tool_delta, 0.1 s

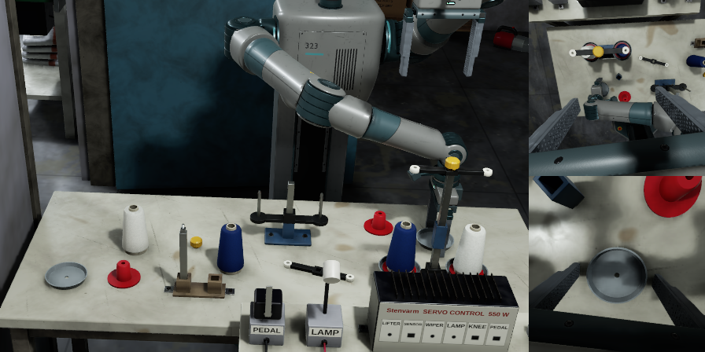R 489 1155 1694, 0 100 0, 1 0 100, 123. L 387 631 1554, 0 100 0, -100 0 -9, 128. Base. Camera 1169, 2 50 86, 100 -4 0

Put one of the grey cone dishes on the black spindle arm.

R500500500500500500469 L500500500500500500500 B500500500
